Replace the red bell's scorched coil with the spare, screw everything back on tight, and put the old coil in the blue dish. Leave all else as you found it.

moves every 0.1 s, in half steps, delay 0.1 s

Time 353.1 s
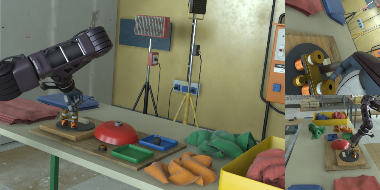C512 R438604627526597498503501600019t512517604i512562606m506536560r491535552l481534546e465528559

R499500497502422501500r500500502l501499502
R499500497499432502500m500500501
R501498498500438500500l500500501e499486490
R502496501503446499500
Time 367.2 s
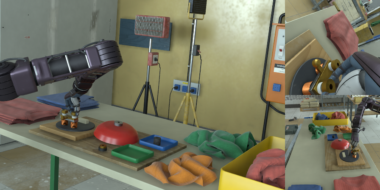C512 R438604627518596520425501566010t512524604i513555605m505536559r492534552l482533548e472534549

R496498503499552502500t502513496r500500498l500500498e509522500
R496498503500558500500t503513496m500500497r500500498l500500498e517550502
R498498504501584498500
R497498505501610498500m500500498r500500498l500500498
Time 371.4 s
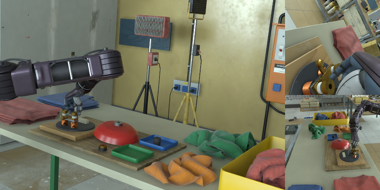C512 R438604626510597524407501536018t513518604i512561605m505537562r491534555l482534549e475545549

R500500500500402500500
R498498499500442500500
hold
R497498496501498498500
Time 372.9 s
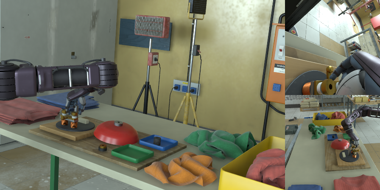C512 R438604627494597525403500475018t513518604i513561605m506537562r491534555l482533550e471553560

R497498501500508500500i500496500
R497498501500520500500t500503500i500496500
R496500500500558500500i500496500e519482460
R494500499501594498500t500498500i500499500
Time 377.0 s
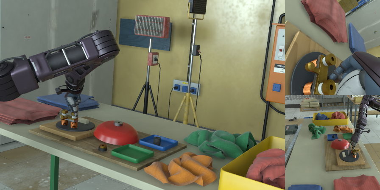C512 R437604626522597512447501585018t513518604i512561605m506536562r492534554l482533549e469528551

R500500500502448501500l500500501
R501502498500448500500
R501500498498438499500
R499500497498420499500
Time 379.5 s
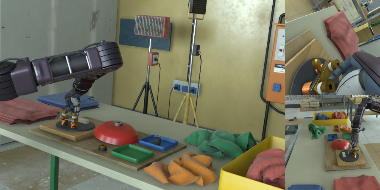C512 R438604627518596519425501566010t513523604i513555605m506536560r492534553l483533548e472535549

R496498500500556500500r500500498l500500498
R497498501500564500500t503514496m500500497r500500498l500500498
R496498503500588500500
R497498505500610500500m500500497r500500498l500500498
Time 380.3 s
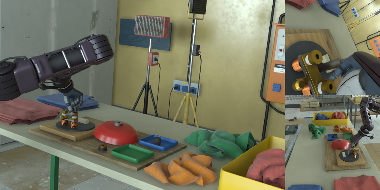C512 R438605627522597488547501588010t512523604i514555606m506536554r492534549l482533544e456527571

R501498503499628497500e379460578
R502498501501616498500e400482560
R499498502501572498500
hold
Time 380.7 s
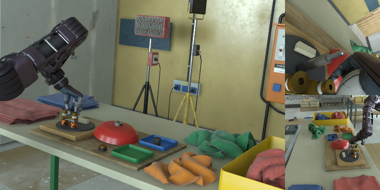C512 R438605627509597476595500532011t512523604i514555605m506537553r491535548l482534543e439522582

Rt504515496r500501499l500501499
R496498500
Rt503511498i501490497
R496498500499494502500t500503499i500497499r500500501l500499501
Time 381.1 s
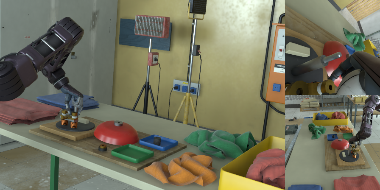C512 R438605627506597475598499521011t512522604i514555605m506537553r491535547l482535542e436522583

R496498500498480504500t499499500i500501500r500499501l500499501
R494498499499446502500t499497500i500503500
R493500496497412501500t500496500i501504500e543482462
R494500494498394499500e574500447
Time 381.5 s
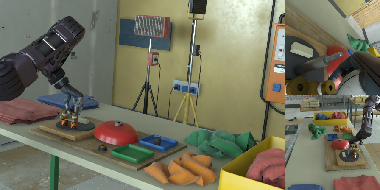C512 R438604627510597476593500538014t512520604i513556606m506537553r491535548l481534543e438521581

R494500494500392500500i500503500m500500501l501500501e595518433
R496500495501390503500m500499504r500500502l500500502e611544421
R497498494501390503500i499501500m500499506r500499503e609558411
R500498496502390501500m500499506e590552410
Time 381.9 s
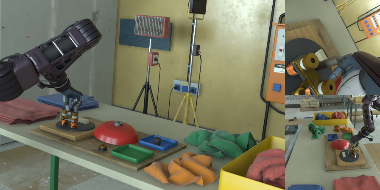C512 R437604627524596489540501592018t512518604i514560606m506537554r492534548l482534544e456524568

R500500496500396500500m500500505r500501504l501498503e562540422
R499500497500410500500r500501503
R499500497500422500500r500500503
R499500497499430502500m499500501r500499502l500500501
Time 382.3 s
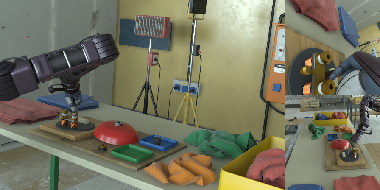C512 R438604626525597507468501595018t512518604i513561606m506536561r492534553l482532547e470531553

R501498498500438500500r500500502l500500501e501494489
R503496504503446499500e524542481
R502500501502448501500r500500501l501500501
R501500498499446502500
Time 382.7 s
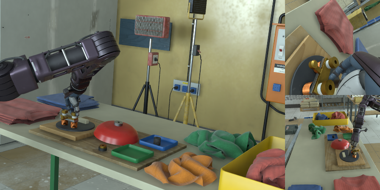C512 R438604627519597517430501572018t512517604i513561606m505536562r492534555l482532549e471532550

R499500497498432499500l500501501
R499500497500412500500
R501500498502398501500e491558543
R500500500501392503500
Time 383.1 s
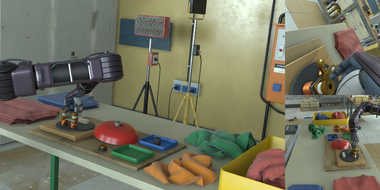C512 R438604626506597524402500522018t512517604i513561606m505536562r492534556l482533550e474550552

R497498501502416501500
R498500499500458500500
hold
hold
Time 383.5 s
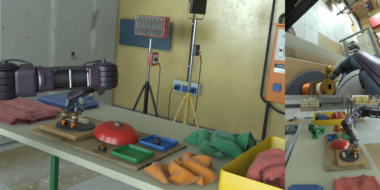C512 R438604627493597525403499475018t512517604i513561606m505536562r492534556l482533550e471554560

Rt500501500i499499500
R497500501501502498500t501505500i500495500
R496500500501504498500
R496498498501508498500i500494500
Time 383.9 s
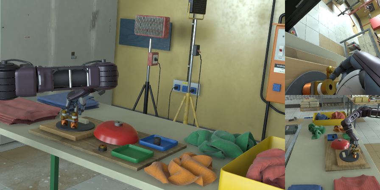C512 R438604627493597525403500475017t512519604i513560606m505536562r492534556l482533550e471554560

R498498499501510498500t500501500i500494500
R497498501500516500500i500498499
R496500500500528500500t501506499i501492498r500500499e510486478
R497500501501562498500t501513497i501487496m500500498r500500497l501500498
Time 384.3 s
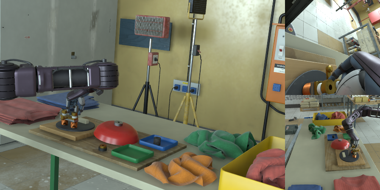C512 R438604626496597525402500483013t512521605i513556606m505536562r492534556l482533550e472553558

R496498500501594498500t502516496i502485495m500500497
R496498500500596500500t501514496e513450455
R495498502502582501500i503483495m500500497r500500498l501500498
R495498502502572501500r500500498
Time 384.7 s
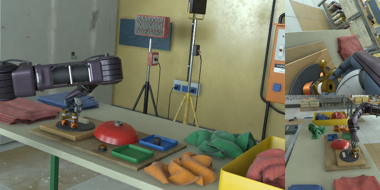C512 R438605627512597523410501543010t512523604i513556605m505536559r492534553l483533548e475542548

R496498500502566501500m500500497r500500498l500500498
R496500500500560500500e478442511
R496500500498558499500t502514496i501484495m501500497r500500498l500500498e494490506
R496498500500558500500e512536499
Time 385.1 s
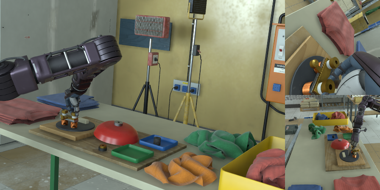C512 R438605627521596516437501578010t511523604i514555606m505536556r492534551l482533546e471532550

R497498501500564500500e512550507
R498498504500586500500m500501498r500501498l500501499
R498498504501610498500
R497500505501624498500e444480590
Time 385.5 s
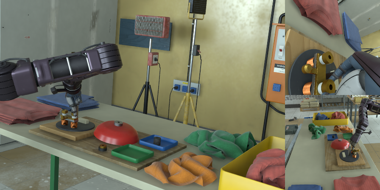C512 R438605627526597503485501599011t512523604i512555606m506537553r492534549l482533544e471540556

R498500504501624498500e411436602
R498498504501622498500e383412598
R501498503499626497500r499501499l500501499e367420592
R502498501499626497500e372446577
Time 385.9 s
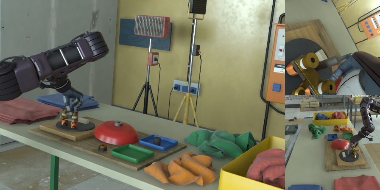C512 R438605627519597483566500575011t512523604i512555606m506537553r492534548l482534544e450525575

R502498501499614497500e393474560
R500498500500572500500
R496498498500526500500
R496498498
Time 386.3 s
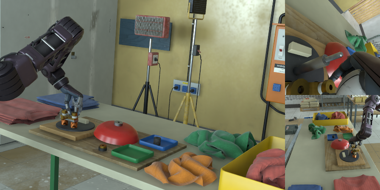C512 R438605627506597475598500522011t512523604i512555606m506537553r491535547l482535543e436522583

Rt501510498i502489497r500501499
R496498500500498500500t500505499i501494498r500501500e496496500
R496498498500492500500t500501500i500498500r500501500e496492498
R496498498500478500500t500499500i500501500r500499500
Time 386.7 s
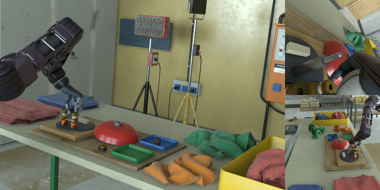C512 R438605627506596474598500520011t513523604i513555606m506537553r491536547l482535543e436522583

R496498498500444500500t500497500i500502500
R495500497500412500500t500495500i500506500r500499500e551486460
R494498494500396500500t500495500i500505500m500499504r500500502l500499501e582504444
R494500494499390502500t500498500m500498506r500499505l500498504e602524432
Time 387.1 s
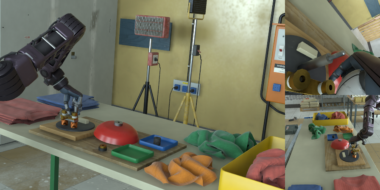C512 R438605627515596478584500554016t513520604i512558606m506537553r491535547l482535543e440519579

R496500495499390502500i500500499m500499507r500499504l500499503e613550420
R497500496500390500500m500500505e608558413
R500500496502390501500m500501504r500500502l501500501e590554410
R500498496502396501500
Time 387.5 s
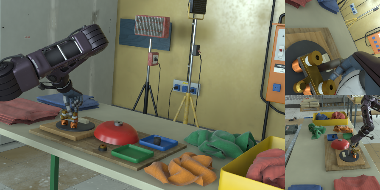C512 R437605627526596494521501598018t513518604i512561605m506536560r492534551l481533546e462527564

R500500496500408500500l500500501
R499500497500422500500r500500502l500500501
R499500497499432502500l500500501e493470487
R501498498500440500500r500500502l500500501e494482494
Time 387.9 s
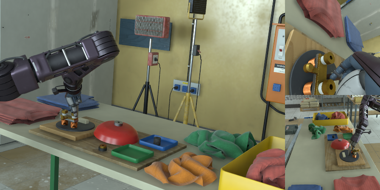C512 R437605626524596511456501590019t513518604i512561605m506537562r492534553l482533547e469529552

R501498503503448499500r500500502l500500501e517526486
R501498503500452500500l500500501
R501500498498454499500l501500501
R500500496500446500500
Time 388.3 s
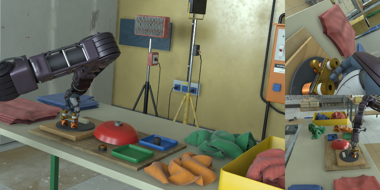C512 R438604627518597519425501566019t513518604i512561605m506537562r492534555l482533548e471533550

R499500497500426500500l501500501
R501500498500404500500e500568530
R502500501500392500500
R500500500500400500500
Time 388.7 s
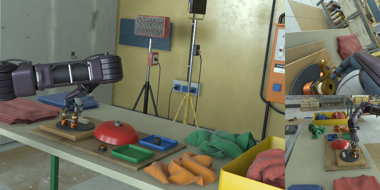C512 R438605626506597525402501522019t513518604i512561605m506537562r492534556l482533549e474548551

R498500499500438500500
R496498498500474500500
hold
hold
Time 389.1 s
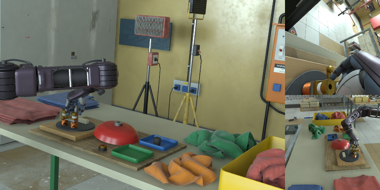C512 R438604627493597525403500474019t513518604i512561605m506537562r492534556l482533550e471553560

R497500501501504498500t500505500i500496500
R497500501501506498500
R498500499499510497500i500496500
R498500499498520499500i500496500e507492488
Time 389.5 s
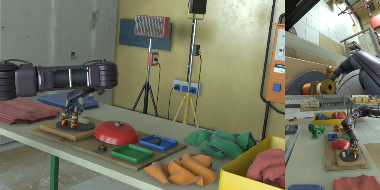C512 R438604627494597525403500476014t513521604i512559605m506537562r492534556l482533550e471553559

R496500500500558500500t500499500i500496500
R494500499501596498500t500502500i500499500e525458436
R495498497503600499500t501508498i501493498m499500499r500500498l500500499
R494496499502586501500t501514496i502488496m500500497l500500498
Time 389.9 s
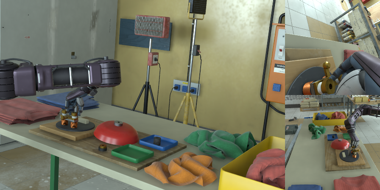C512 R438605627505597525401502515013t512521605i512557605m506537562r492534556l482533550e474549552

R494498503502578501500t501514496i502486496r500500497e484418491
R494498503502568501500i502486496m500500497l500500498
R495496502502558501500t502514496m500500497r500500498l501500498e466420516
R496498500499552502500r500500498e483466511
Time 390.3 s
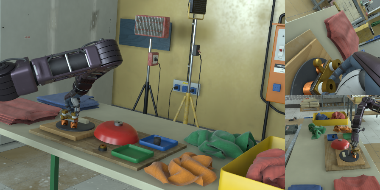C512 R438605626519596519428501569010t512524604i513555605m506537559r492534553l482533547e470529551

R496498500499550502500m500500497r500500498l500500498e504512500
R496498503500552500500e517544498
R496498503501572498500m500500498r500500498l500500498e517564511
R497498505501602498500t504514496m500500498r500500498
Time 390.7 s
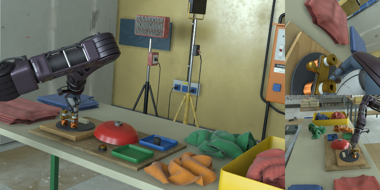C512 R438605626523597511452501588010t511524604i513555605m506537556r492534551l482533545e471532551

R499498506503622499500e468512572
R497498505503628499500m500501498r500501498l500501499e427458597
R497498505501626498500e392420603
R500498504499626497500e374420595
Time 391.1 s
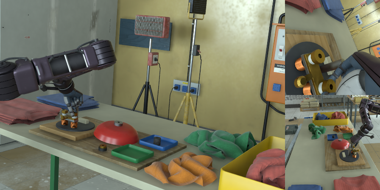C512 R438605627524597492529501596010t512524604i513555605m506537554r492534549l482534544e465535564

R503498504499626497500e370438582
R504498502501626498500e382466568
R502496501501592498500e422488544
R498496499500542500500r500501499l500501499
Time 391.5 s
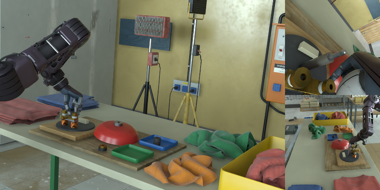C512 R438605627508597475596500529010t513524604i513555605m506538553r492534548l482534543e437522583

R498498499500510500500
hold
Rt502513497i502488497
R498498499500496500500t501506499i501495499
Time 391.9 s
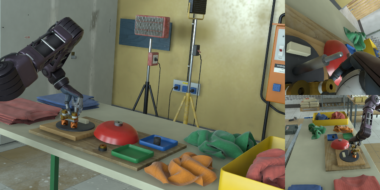C512 R438605627506597475598500520010t513524604i513555605m506538553r492535547l482535542e436522583

R498498499500488500500t500499500i500501500
R496498498500458500500t500497500i500502500
R495498497500422500500t500496500i500504500
R496498495498400499500e570496451
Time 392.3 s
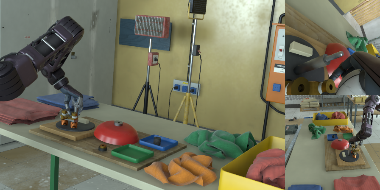C512 R438605627509597476594500533013t513522604i513557605m506538553r492535547l482535542e437521582

R496498495500392500500e590512439
R496502495499390502500t500498500m500499503r500499502l500499503e602532428
R494500494499388502500m500500505r500499505e612558415
R498500495500390500500m500500506l501498505e600558411
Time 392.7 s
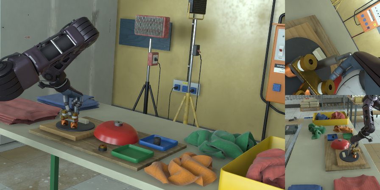C512 R437605627524596489538501593017t513519604i513560605m506537554r492535548l482535544e459526566

R500500496502392501500m500500505e576548414
R500500496500404500500m500499504r500500502l500500502
R499500497500418500500i500501500m500499503r500500502l500500501
R499500497499428502500l500500501
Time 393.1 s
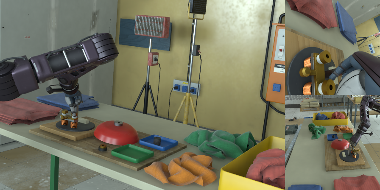C512 R438605626526596506474501596018t513518604i513560605m506537560r492534552l482533548e469531554

R499500497499436502500r500500502l500499502e490470493
R502496501502446501500l500500501e506502489
R501498503503450499500l500500501
R501500498500452500500
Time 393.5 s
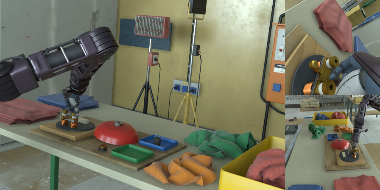C512 R438605627520597517433500575018t513518604i513561605m506536562r492534555l482533549e469528551

R499500497498448499500m500500501
R499500497498432499500
R501500498500410500500
R503500499500396500500e489560546
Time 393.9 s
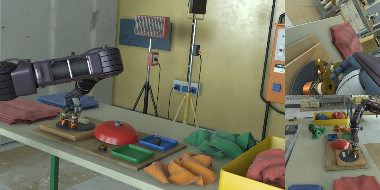C512 R438605626512597522410501543018t513518604i513561605m506536562r492534555l482533550e475543549

R500500500500394500500
R497498501500424500500
R496500498500466500500
hold
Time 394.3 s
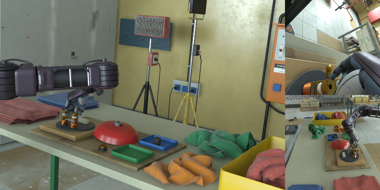C512 R438605627494597525403500476018t513518604i513561605m506536563r492534555l482533550e471553560

hold
R499500502501502498500t500503500i500497500
R497500501501504498500t500505500i500495500e501492498
R497498501501506498500
